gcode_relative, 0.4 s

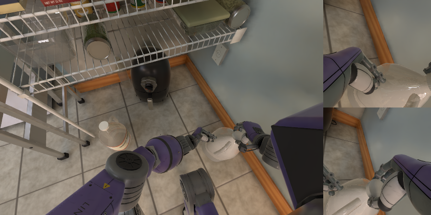R 296 -395 293, 0 0 -100, 81 -59 0, 35, tips 16 21 124, 25 72 126, 5 70 124, -10 43 56. L 332 -325 208, -51 -77 -38, -83 32 46, 0, tips 15 -52 118, 26 -47 125, 5 -42 118, -10 -42 60. Camera 266 -22 867, 44 -17 -88, -35 -94 0

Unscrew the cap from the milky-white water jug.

T1 G91 G1 X1.8 Y0.1 Z1.5 A0.0 B0.1 C27.7 S19.6
T1 M100 (thumb) 2.6 0.1 -0.3
T1 M100 (middle) 0.2 1.1 -0.4
T2 G91 G1 X-0.4 Y0.0 Z-0.1 A0.0 B0.0 C0.0 S0.3
T2 M100 (thumb) -0.9 0.6 -1.0
T2 M100 (index) 0.7 -1.0 0.0
